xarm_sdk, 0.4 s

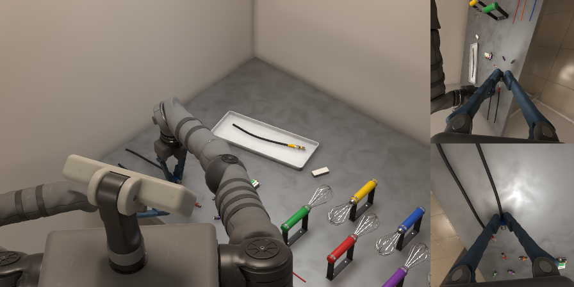R 703 -36 15, 5 4 -100, 62 -79 0, 9. L 459 -27 156, 37 -67 -65, -52 43 -74, 8. Camera -781 -170 1515, 73 0 -68, -3 -100 -4
right.set_servo_cartesian([702.8, -35.8, 15.3, 180.0, -3.8, 38.3])
right.set_gripper_position(61)
left.set_servo_cartesian([459.5, -26.5, 155.5, -131.4, -11.0, -141.5])
left.set_gripper_position(52)

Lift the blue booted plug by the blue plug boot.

right.set_servo_cartesian([691.9, -59.0, 100.3, 182.5, -5.8, 31.7])
right.set_gripper_position(0)
left.set_servo_cartesian([494.8, -46.6, 200.5, -121.6, 8.3, -143.5])
left.set_gripper_position(2)
